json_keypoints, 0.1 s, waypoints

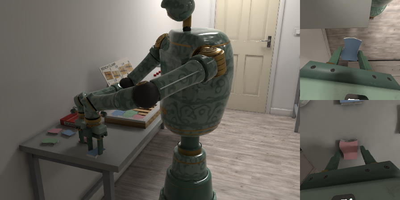R 511 -182 23, 1 -2 -100, -65 -76 1, 62. L 498 102 100, 1 1 -100, -59 81 1, 49. Base. Camera 608 1215 708, -29 -90 -33, -95 31 -1
{"right": {"points": [510.2, -180.4, 142.9, 538.1, -151.1, 22.7, 484.5, -213.3, 23.2]}, "left": {"points": [496.9, 101.2, 219.9, 477.3, 130.2, 100.1, 517.9, 74.7, 99.7]}, "base": [0.0, 0.0, 0.000]}

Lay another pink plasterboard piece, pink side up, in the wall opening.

{"right": {"points": [511.5, -180.7, 139.6, 538.7, -151.1, 19.3, 485.0, -213.3, 19.9]}, "left": {"points": [497.0, 100.7, 220.4, 480.5, 125.6, 100.5, 515.5, 78.4, 100.3]}, "base": [0.5, 0.9, 0.000]}
